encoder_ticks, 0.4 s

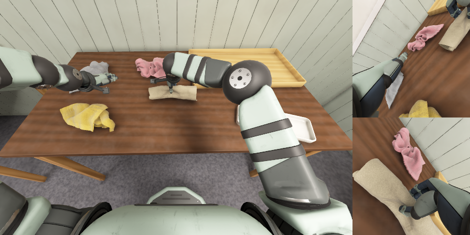R joints 115 -9 50 60 49 -9 -16, 635 28 53, -3 1 -100, 100 4 -3, 14, tips 13 18 104, 18 47 105, 4 42 106, -10 63 102. L joints 161 18 -4 117 4 0 -18, 528 286 129, 10 0 -99, -99 1 -10, 24, tips 46 -87 62, 22 -120 82, 4 -129 85, -15 -122 81. Torso joints 601. Base. Head 0 55. Camera 127 2 523, 57 0 -82, 0 -100 0
3360,1947,2615,2731,2610,1942,1869,14,13,18,104,18,47,105,4,42,106,-10,63,102,3884,2251,1998,3381,2099,2050,1841,24,46,-87,62,22,-120,82,4,-129,85,-15,-122,81,601,0,0,2048,2049,2675

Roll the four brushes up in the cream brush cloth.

3315,1896,2571,2576,2609,1828,1813,11,13,19,104,18,46,105,4,40,105,-10,63,102,3884,2251,1998,3382,2099,2050,1841,25,47,-88,62,22,-120,82,4,-129,85,-15,-122,82,601,0,0,2048,2048,2675
